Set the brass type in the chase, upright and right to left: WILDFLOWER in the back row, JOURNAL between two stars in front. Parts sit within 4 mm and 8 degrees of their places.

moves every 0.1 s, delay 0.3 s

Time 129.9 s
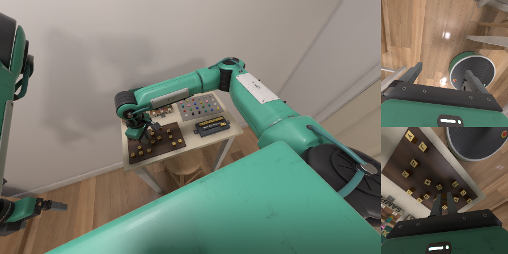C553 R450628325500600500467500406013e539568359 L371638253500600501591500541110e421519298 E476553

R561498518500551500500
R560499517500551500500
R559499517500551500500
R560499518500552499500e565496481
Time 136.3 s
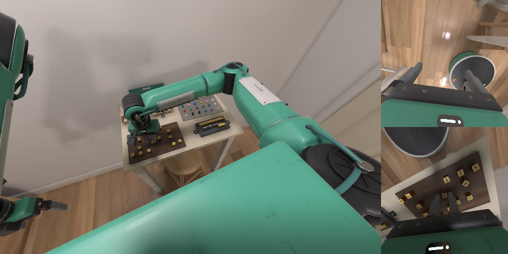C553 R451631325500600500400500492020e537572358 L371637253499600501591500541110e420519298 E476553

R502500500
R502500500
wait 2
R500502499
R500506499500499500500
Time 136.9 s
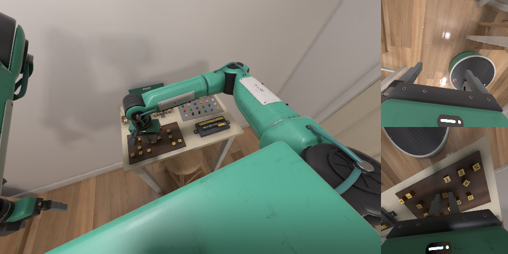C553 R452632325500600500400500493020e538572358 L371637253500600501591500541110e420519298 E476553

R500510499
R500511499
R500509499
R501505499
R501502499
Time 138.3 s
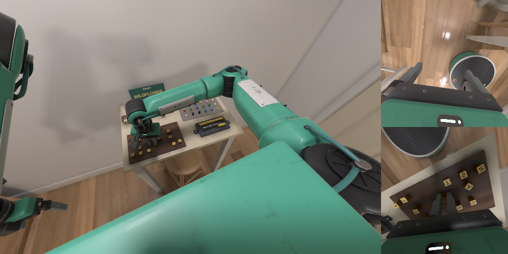C553 R451637325501600500400501492013e538575358 L371637253500600501591500541110e420519298 E476553

R501483500
R500478500
R508479502500503500500
R521486505500510500500
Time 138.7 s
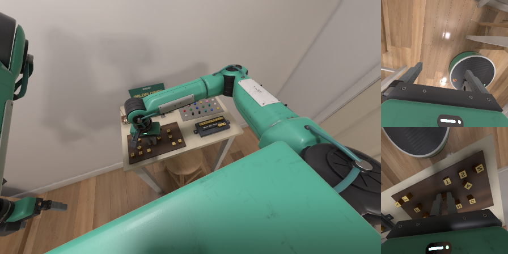C553 R451635325500600500400500492013e538574358 L371637253500600501591500541110e420519298 E476553

R537492511500518500500
R551494516500524500500
R560495519500528500500
R563498519500530500500
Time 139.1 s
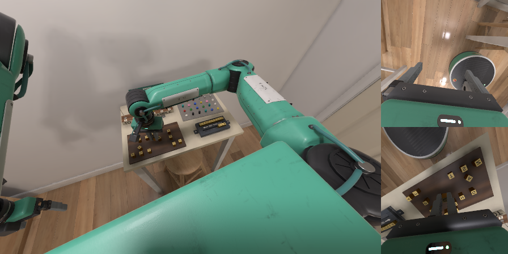C553 R459627327500600500400500505013e546570359 L371638253500600501591500541110e421519298 E476553

R563499518500530500500
R562499518501529499500
R561499518501529499500e565494479
R560499518500529499500e565493474
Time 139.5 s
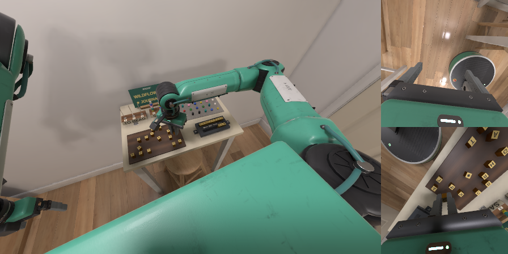C553 R481627334500600500409500540013e567570358 L370637253500600501591500541110e420519298 E476553

R560499518500529500500e562493469
R560501518500529500500e559492465
R556502517500527500500
R545501514500522499500
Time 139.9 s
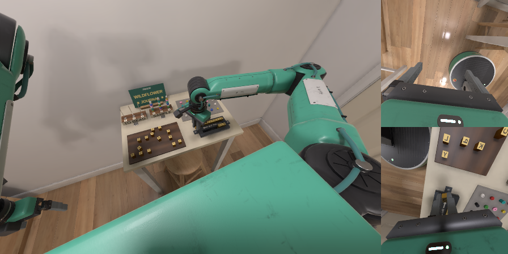C553 R506627343500600500433500574013e596569350 L370638253499600501591500541110e420519298 E476553

R528503508500514499500
R511506503
R502506500
R499503499
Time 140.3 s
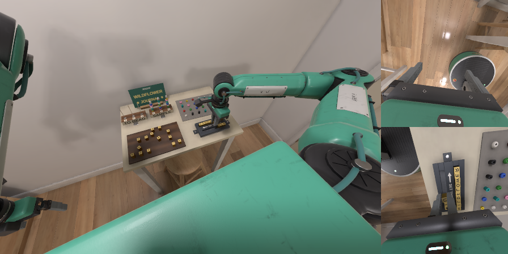C553 R527627350500600500463500593013e617565335 L370637253499600501591500542110e420519298 E476553

R499500499501500500500
hold
hold
R499500498
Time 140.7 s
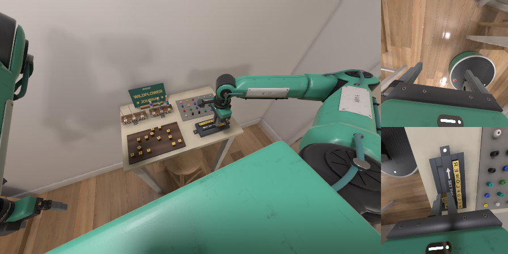C553 R529630350500600500466500594013e620566333 L370637253499600501591500541110e420519298 E476553

R498502498
R498506498
R499509499
R500510499
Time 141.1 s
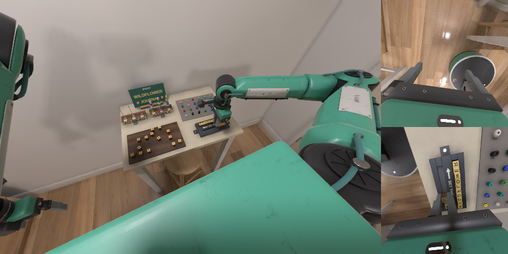C553 R529630350500600500466500594013e620566334 L370637253499600501591500541110e420519298 E476553

R500509499
R500508499
R501507500
R502505500
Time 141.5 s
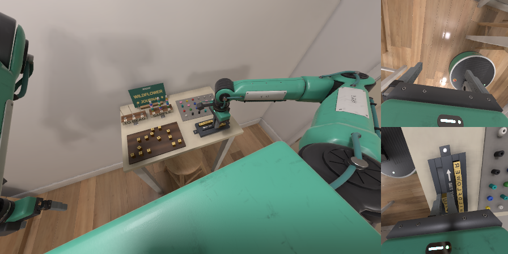C553 R529635350500600500466500594013e619567334 L370637253499600501591500541110e420519298 E476553

R503502500
hold
hold
hold
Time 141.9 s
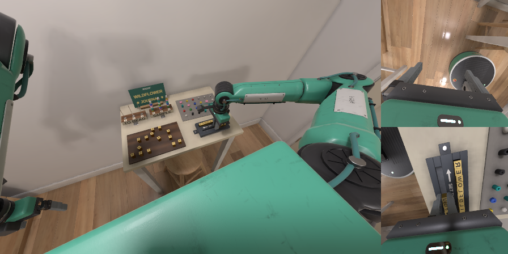C553 R529637350500600501466500594013e620568333 L370637253499600501591500541110e420519298 E476553

hold
hold
R499499498
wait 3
R499499499500500500510
R499499499500500500506
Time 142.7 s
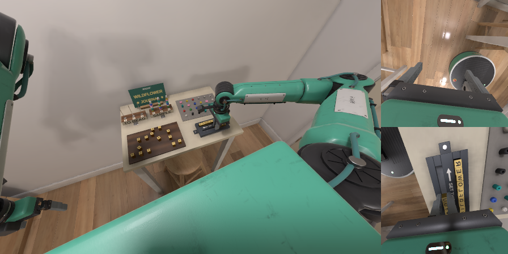C553 R530637350500600501466500594013e620568333 L370637253499600501591500541110e420519298 E476553

hold
hold
R500494499
R500484499
R492478498500504500500
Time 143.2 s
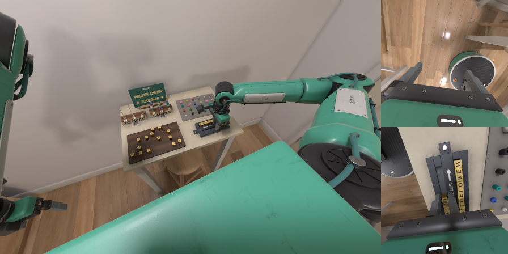C553 R529637350500600500466500594019e620568333 L370637253499600501591500541110e420519298 E476553

R478481496500512500500
R461486493500521500500
R446489492500530500500e451505536
R437490491501535500500e439504539
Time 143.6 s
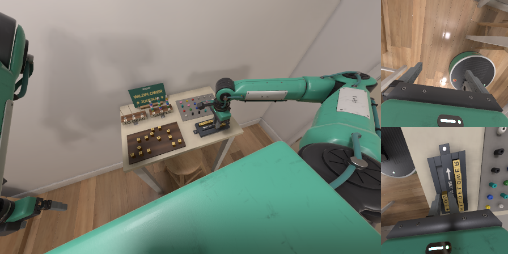C553 R529632350500600500468500595019e619567334 L370637253499600501591500541110e420519298 E476553

R435494490501537500500
R435498489501537501500
R436500489501537501500
R436500490500537500500
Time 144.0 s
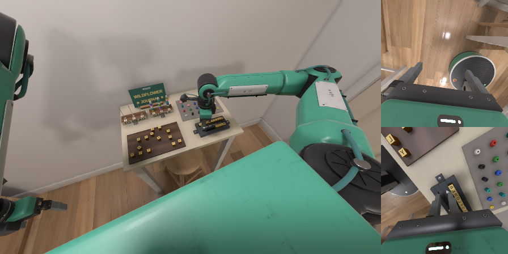C553 R505627347501600500512500599019e594569350 L370637253499600500591500541110e420519298 E476553

R435500490500537500500e431506514
R436500490501536501500e433506508
R436501490501536501500e435507503
R443503490501533501500e440509498
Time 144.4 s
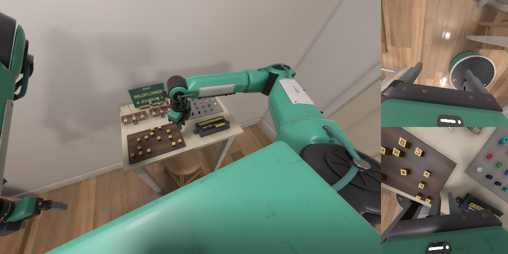C553 R482627343501600500555500583019e573573357 L370637253499600501591500541110e420519298 E476553

R454503492501527501500
R470504495501518501500
R487507498
R498508500
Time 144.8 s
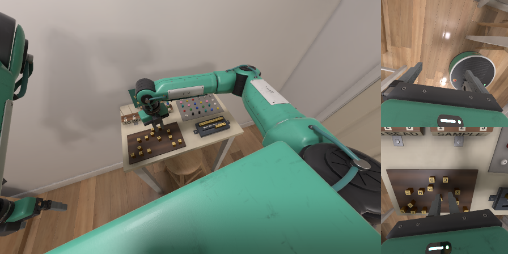C553 R456628339501600500589499546019e547576359 L371637253499600501591500541110e420518298 E476553

hold
R501500500500500500500
hold
hold
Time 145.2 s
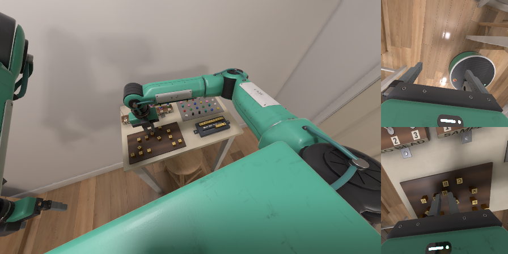C553 R448631338501600500595499532019e539578357 L371638253499600501591500541110e420518298 E476553

hold
hold
R502499500
hold
hold
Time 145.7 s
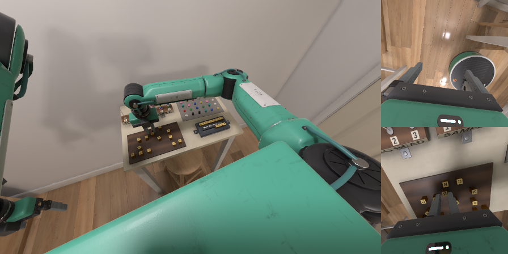C553 R448631338501600500595499531019e539578357 L371638253500600501591500541110e420518298 E476553

hold
R501504499
R501508499
R501511499
R501511499
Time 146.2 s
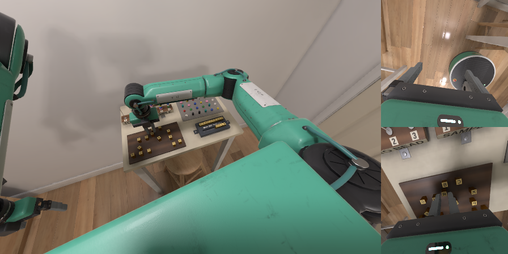C553 R448631338501600500595499531019e539578357 L371638253499600501591500541110e420518298 E476553

R501509499
R501506499
hold
hold
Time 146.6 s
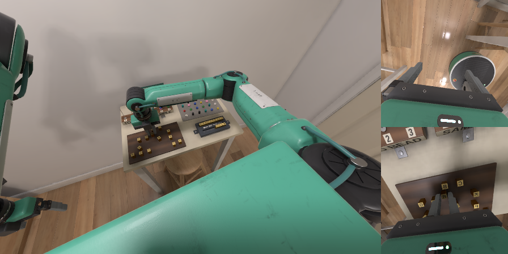C553 R448635338501600500595499531019e539580357 L371638253500600501591500541110e420518298 E476553

hold
R500499499500500500481
hold
hold
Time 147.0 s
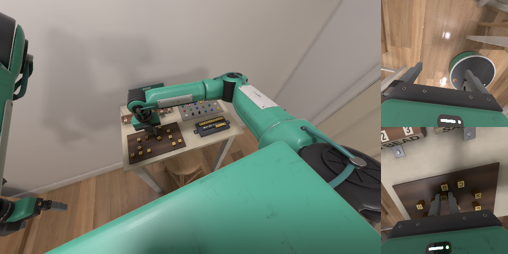C553 R449637338501600500595499531019e539581357 L371638253499600501591500541110e420518298 E476553

hold
R501496500
R501491500
R500483499
R500477499
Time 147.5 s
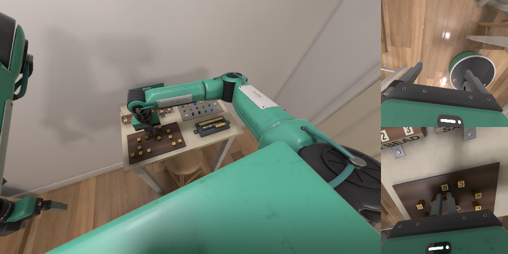C553 R449637338501600500595499532013e539581357 L371638253499600501591500541110e420518298 E476553

R507478500
R520486502
R537492504
R551494505
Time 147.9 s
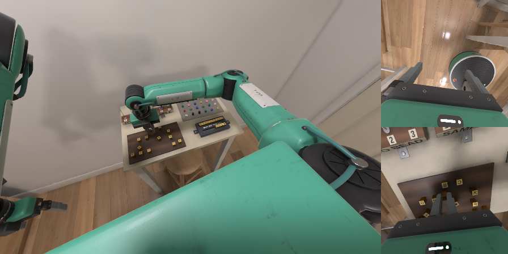C553 R448631338501600500595499532013e539578357 L371638253499600501591500541110e420518298 E476553

R558496506500499500500
R560498506
R560499507
R559499506
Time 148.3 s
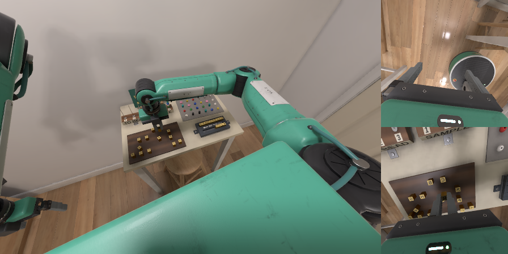C553 R462627340500600501595500532013e553576359 L371638253500600501591500541110e420518298 E476553

R560499506e562493483
R559499506499499500500e560490479
R559499507
R559501507500499499500
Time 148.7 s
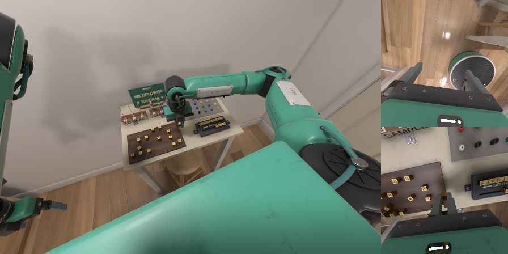C553 R487627343500600501595500532013e579575355 L370637253500600501591500541110e420518298 E476553

R553502505
R542502504
R527503502
R512506501
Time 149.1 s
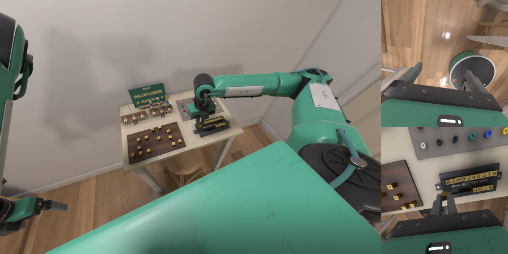C553 R514627347500600500594500534013e609570342 L370637253499600501591500541110e420518298 E476553

R502506500
hold
hold
hold
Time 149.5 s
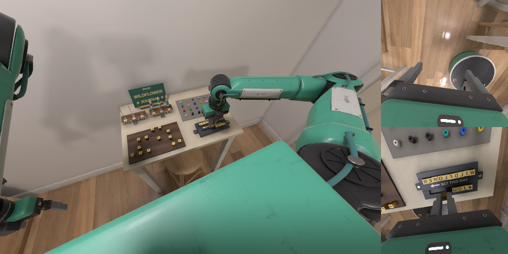C553 R524629348500600500594500534013e616570337 L370637253499600501591500542110e420519298 E476553

hold
hold
R499499498
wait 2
R499499499
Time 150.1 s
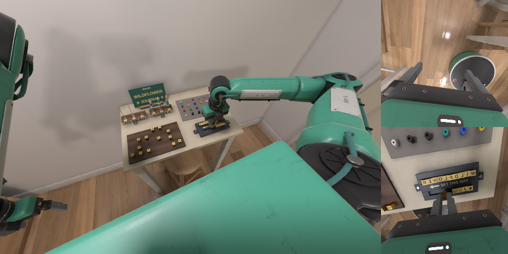C553 R524630348501600500594499534013e615570337 L370637253499600501591500541110e420519298 E476553

hold
hold
R500505499500499500500
R500510499
R500512499
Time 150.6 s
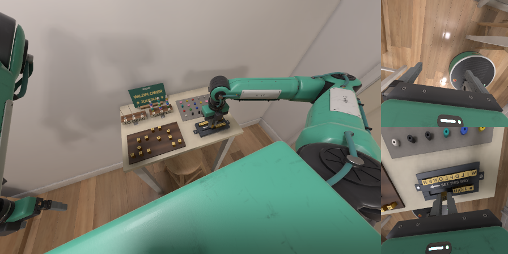C553 R523630348501600500594499534013e615570337 L370637253499600501591500541110e420519298 E476553

R500510499
R500509499
R500508499
R500505499
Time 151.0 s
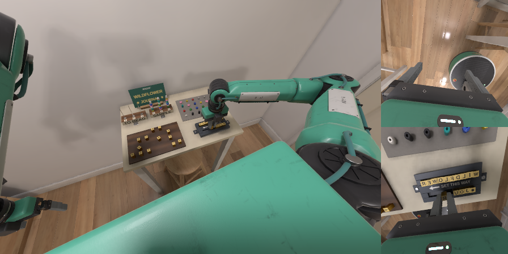C553 R524634348501600500594499535013e615571337 L370637253499600501591500541110e420519298 E476553

R501501499
hold
R500499499
hold
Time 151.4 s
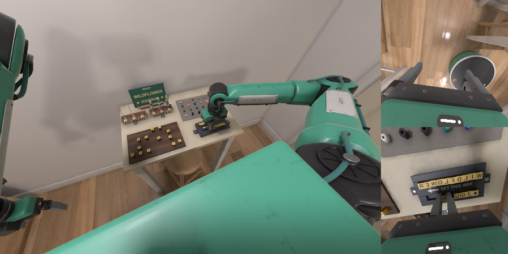C553 R524637348501600500594499535013e615573337 L370637253499600501591500541110e420519298 E476553

hold
R500499499500500500510
R500499499500500500507
hold
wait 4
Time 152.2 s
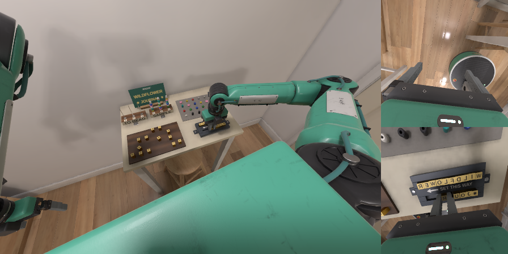C553 R524637348501600500594499535013e615573336 L370637253499600501591500541110e420519298 E476553

hold
R499493499
R499483499
R493479497e495492506
R482483492500499500500
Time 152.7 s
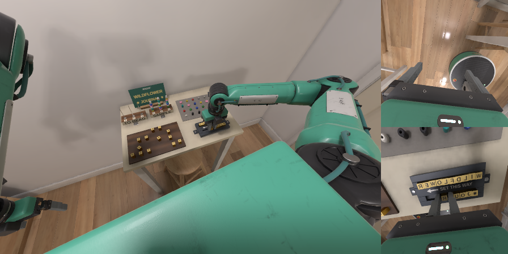C553 R524637348501600500594499535020e615573336 L370637253499600501591500541110e420519298 E476553

R467487486
R453488481500498500500
R446490478
R444494477500498500500e439507530
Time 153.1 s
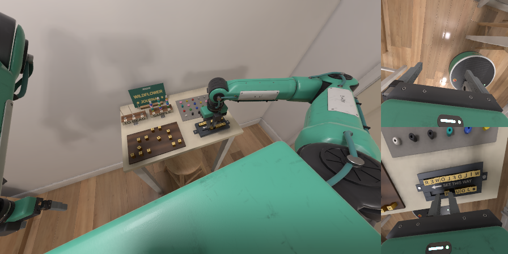C553 R521631347500600500594500535020e613570339 L370637253499600501591500541110e420519298 E476553

R445497477500498500500
R445498477501498500500
R445499477501498501500
R444500477500498501500
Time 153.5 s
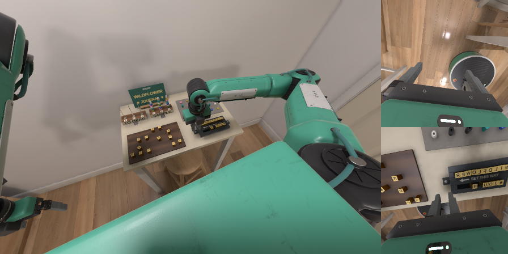C553 R500627339501600500593500537020e592574351 L370637253499600501591500541110e420519298 E476553

R445500477500498500500
R445500477500498500500e436502503
R446499478500498501500
R445499478500498501500
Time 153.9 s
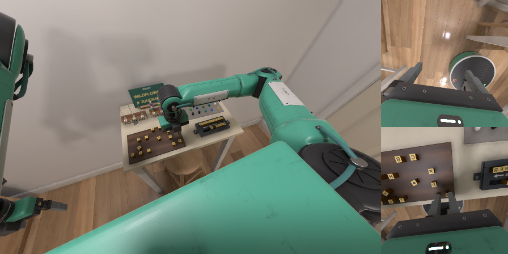C553 R477627329500600500592499540020e565577358 L370637253499600501591500541110e420518298 E476553

R445501477500498501500
R445503477500497500500
R451503480
R460502484
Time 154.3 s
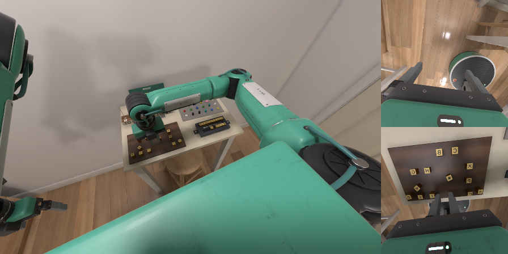C553 R451627319501600500590499543020e532578356 L370637253499600501591500541110e420518298 E476553

R476504490500499501500
R490507495
R499508499
hold
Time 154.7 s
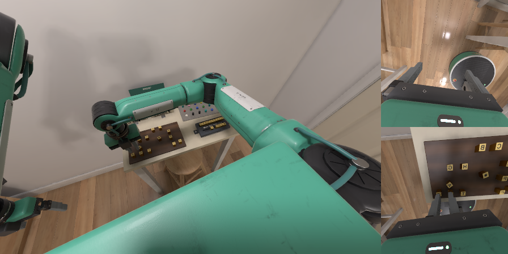C553 R434629312501600500589499545020e517579351 L371638253500600501591500541110e421518298 E476553

hold
hold
hold
hold
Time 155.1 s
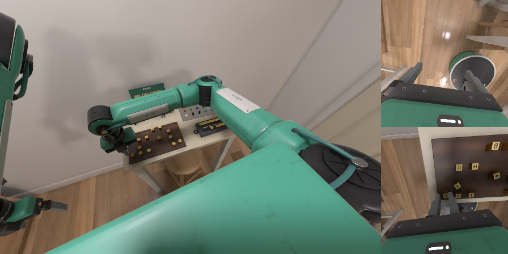C553 R431631311501600500589499546020e514580350 L371638253500600501591500541110e420518298 E476553

R503499500
hold
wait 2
R501503499
R501508499
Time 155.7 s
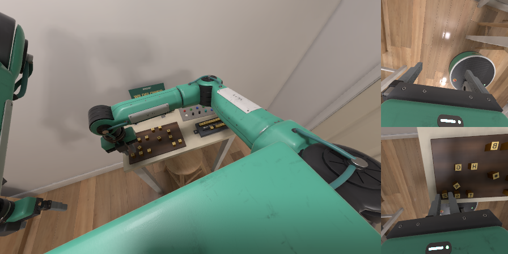C553 R431631311501600500589499546020e515580350 L371638253500600501591500541110e420518298 E476553

R501511499
R501511500
R501509499
R501506499
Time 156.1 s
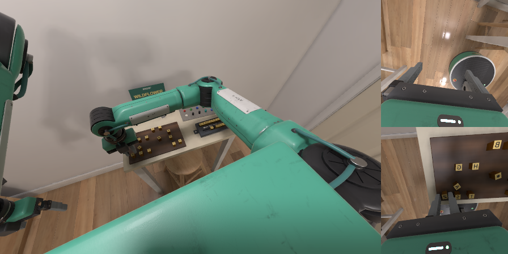C553 R431634311501600500589499546020e515581350 L371638253500600501591500541110e420518298 E476553

hold
hold
hold
R501499500500500500480
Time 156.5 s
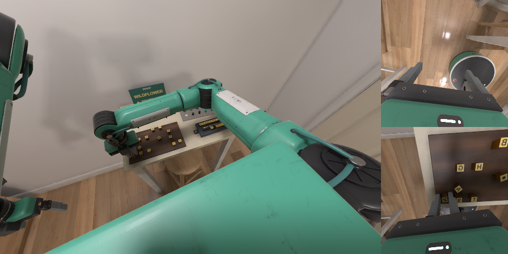C553 R431637311501600500589499546020e515583350 L371638253500600501591500541110e420518298 E476553

hold
hold
hold
R501496499
R501490499
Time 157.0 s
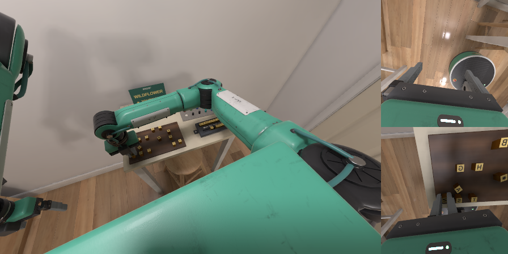C553 R431637311501600500589499546013e515583350 L371638253500600501591500541110e420518298 E476553

R501483499
R500477499
R508479503501497500500
R520486508500491500500
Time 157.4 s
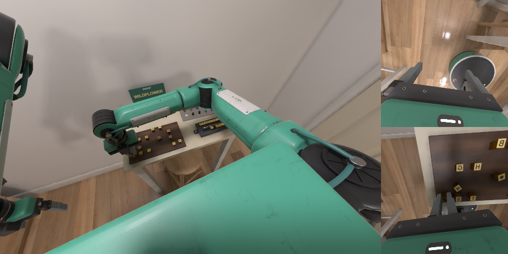C553 R431635311501600500589499546013e515583350 L371638253500600501591500541110e420518298 E476553

R536493514500483500500
R550494519500477500500
R559495522500473500500
R561497523499472500500
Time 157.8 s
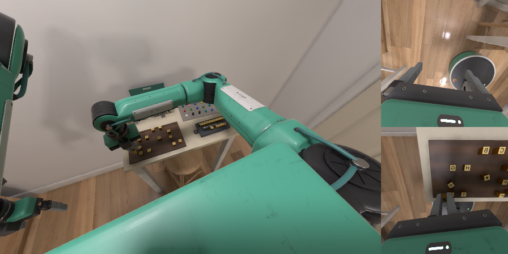C553 R439628314500600500582499557013e522578354 L371638253500600501591500541110e421518298 E476553

R561499523499472499500
R561499523500472499500
R561499523500472499500
R560499523500472499500
